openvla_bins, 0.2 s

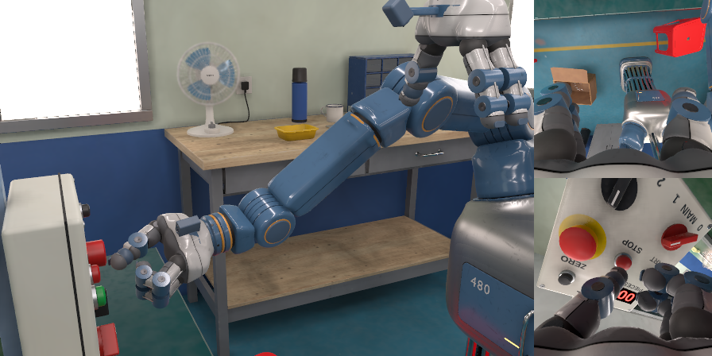R -188 114 692, -86 24 -45, 48 68 -55, 11, tips 0 -6 117, 15 27 95, -15 28 95. L 203 -88 559, 1 96 29, -39 -26 88, 115, tips 0 72 116, 15 -71 117, -15 -71 117. Camera 1380, -1 -96 -29

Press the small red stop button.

150 122 140 128 128 128 19 128 133 125 128 128 128 128 128 128 128 128 128 128 128 128 255 128 128 128 128 128 128 128 128 128
